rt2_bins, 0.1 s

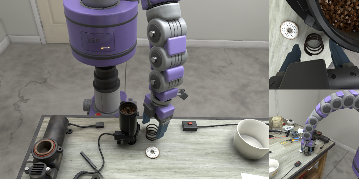R 540 245 48, 6 -10 -99, -81 -59 1, 68. Camera 1060 181 677, -75 -1 -66, -3 100 3

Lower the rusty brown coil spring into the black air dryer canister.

0 128 128 128 128 128 128 71
